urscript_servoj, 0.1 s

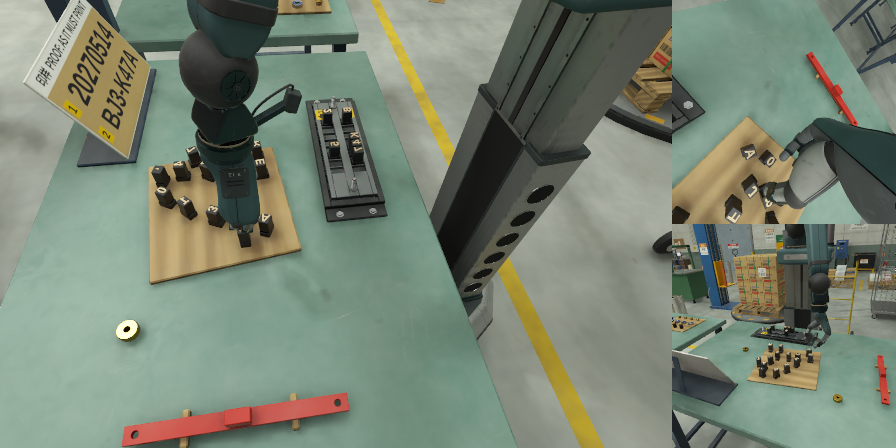R joints -22 67 90 15 -69, 542 164 108, 12 -56 -82, 6 83 -56, 22, tips 15 21 124, 15 73 125, 6 44 74. Torso joints 930. Base. Camera 508 550 555, -18 -57 -80, -97 25 4
servoj([-0.3788, 1.1615, 1.5719, 0.2674, -1.2071])
rq_move(196)
set_thumb([0.015, 0.021, 0.124])
set_index([0.015, 0.073, 0.125])
set_middle([0.006, 0.044, 0.074])
set_torso([0.930])
set_base([0.000, 0.000, 0.0000])

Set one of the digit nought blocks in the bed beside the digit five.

servoj([-0.3848, 1.1876, 1.5357, 0.2776, -1.2324])
set_thumb([0.016, 0.021, 0.124])
set_middle([0.006, 0.043, 0.074])
set_base([0.000, 0.000, 0.0002])
